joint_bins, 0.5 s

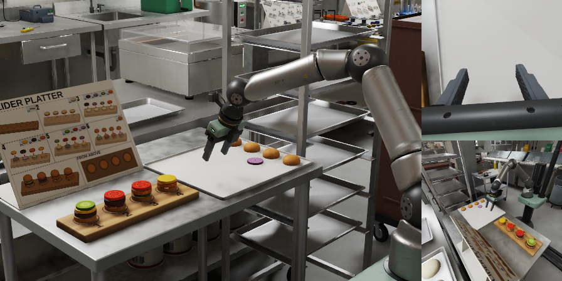R joints 30 42 47 85 134 -44 31, 712 2 80, 43 0 -90, 1 -100 1, 66. Torso joints 459. Camera -555 1243 725, 68 -66 -32, -69 -72 0

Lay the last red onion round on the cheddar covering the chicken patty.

162 147 137 106 139 109 77 154 128
